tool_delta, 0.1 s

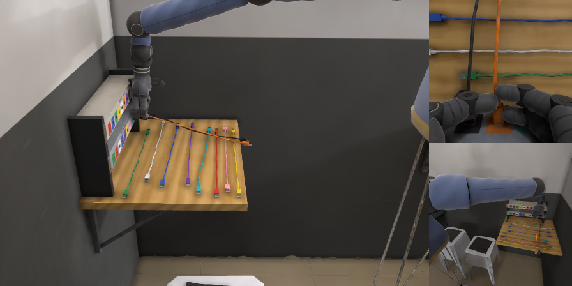R -277 602 1346, -7 100 1, -7 0 -100, 0, tips 0 -15 159, 15 3 160, -15 13 161. Base. Camera 1557, 0 47 88, 100 -1 0

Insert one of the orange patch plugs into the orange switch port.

R485504500499495500499t500520487i500486491m500484490
